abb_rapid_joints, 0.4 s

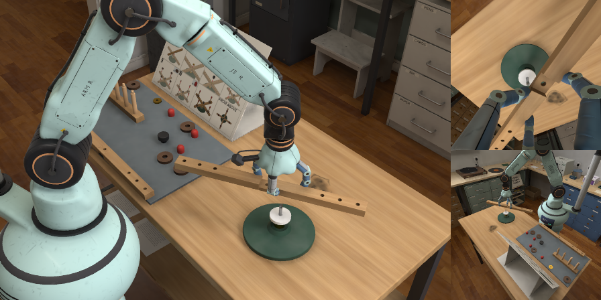R joints 54 22 111 8 44 -74, 277 -362 158, 3 2 -100, 97 25 4, 74, tips 0 -1 144, 54 40 146, -54 40 146. Torso joints 317. Base. Camera -504 -771 1039, 62 44 -65, 57 -82 -1
MoveAbsJ [53.8,21.9,111.2,8.2,44.2,-73.9], vmax, fine, tool0;
g_MoveTo 74.0;
Set_thumb [0.0,-0.6,143.7];
Set_index [54.1,39.7,145.8];
Set_middle [-54.1,40.1,145.9];
Set_torso [317.0];
Set_base [0.0,0.0,0.0];

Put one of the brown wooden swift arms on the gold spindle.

MoveAbsJ [55.9,26.0,108.7,8.2,41.5,-48.8], vmax, fine, tool0;
g_MoveTo 75.0;
Set_thumb [0.0,14.5,133.6];
Set_index [53.6,30.7,146.5];
Set_middle [-53.6,30.7,146.5];
